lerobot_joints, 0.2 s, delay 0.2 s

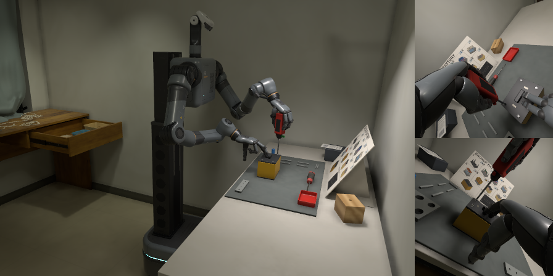R joints 3 39 -67 118 -42 -72 88, 414 -67 90, 36 -1 -93, 93 -7 35, 96, tips 17 -13 122, 29 102 124, 6 107 124, -13 40 66. L joints 30 14 -40 116 14 -92 30, 519 -25 253, 2 1 -100, -89 45 -2, 36, tips 15 -21 123, 26 -72 125, 6 -74 125, -14 -67 121. Torso joints 691. Base. Camera 654 -1564 613, -31 91 -28, 94 33 3
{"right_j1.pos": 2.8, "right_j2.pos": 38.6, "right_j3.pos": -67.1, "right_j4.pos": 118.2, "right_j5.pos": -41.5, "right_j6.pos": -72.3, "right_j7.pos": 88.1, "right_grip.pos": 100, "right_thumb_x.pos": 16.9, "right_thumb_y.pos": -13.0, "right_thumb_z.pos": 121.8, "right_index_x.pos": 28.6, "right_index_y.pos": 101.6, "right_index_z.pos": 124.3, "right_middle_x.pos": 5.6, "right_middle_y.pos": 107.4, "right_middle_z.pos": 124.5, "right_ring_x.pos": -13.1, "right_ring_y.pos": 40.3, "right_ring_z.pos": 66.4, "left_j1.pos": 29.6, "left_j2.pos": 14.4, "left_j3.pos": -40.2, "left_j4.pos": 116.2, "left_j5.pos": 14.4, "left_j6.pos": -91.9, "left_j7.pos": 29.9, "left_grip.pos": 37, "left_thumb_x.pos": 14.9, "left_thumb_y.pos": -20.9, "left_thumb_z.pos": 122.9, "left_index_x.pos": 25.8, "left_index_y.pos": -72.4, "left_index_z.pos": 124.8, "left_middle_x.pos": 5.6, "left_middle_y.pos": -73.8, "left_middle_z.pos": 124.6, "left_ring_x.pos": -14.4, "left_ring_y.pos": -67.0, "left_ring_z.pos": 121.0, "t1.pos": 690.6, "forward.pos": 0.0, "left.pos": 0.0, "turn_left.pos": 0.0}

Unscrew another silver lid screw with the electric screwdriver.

{"right_j1.pos": 2.8, "right_j2.pos": 38.5, "right_j3.pos": -67.0, "right_j4.pos": 117.7, "right_j5.pos": -38.3, "right_j6.pos": -72.0, "right_j7.pos": 87.1, "right_grip.pos": 89, "right_thumb_x.pos": 16.8, "right_thumb_y.pos": -12.6, "right_thumb_z.pos": 122.0, "right_index_x.pos": 27.7, "right_index_y.pos": 91.1, "right_index_z.pos": 126.5, "right_middle_x.pos": 5.6, "right_middle_y.pos": 92.6, "right_middle_z.pos": 126.5, "right_ring_x.pos": -13.0, "right_ring_y.pos": 40.3, "right_ring_z.pos": 66.3, "left_j1.pos": 36.8, "left_j2.pos": 12.3, "left_j3.pos": -44.9, "left_j4.pos": 111.5, "left_j5.pos": 16.1, "left_j6.pos": -92.4, "left_j7.pos": 36.0, "left_grip.pos": 22, "left_thumb_x.pos": 20.4, "left_thumb_y.pos": -53.5, "left_thumb_z.pos": 112.3, "left_index_x.pos": 23.9, "left_index_y.pos": -52.5, "left_index_z.pos": 119.6, "left_middle_x.pos": 5.6, "left_middle_y.pos": -61.8, "left_middle_z.pos": 121.2, "left_ring_x.pos": -14.6, "left_ring_y.pos": -66.8, "left_ring_z.pos": 121.0, "t1.pos": 690.2, "forward.pos": 0.0, "left.pos": 0.0, "turn_left.pos": 0.0}
